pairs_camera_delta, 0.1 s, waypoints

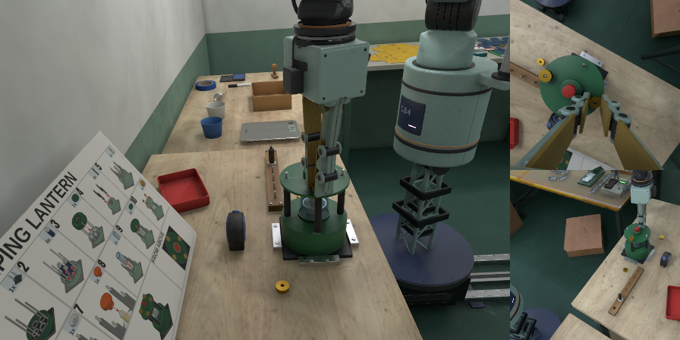R 115 16 655, 6 87 49, 35 45 -82, 23. Base. Camera 525, -6 -87 -49

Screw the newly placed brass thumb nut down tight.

position x=+0 y=+0 z=+0 rotation rx=+1.3 ry=+18.7 rz=+10.6 grip=-23
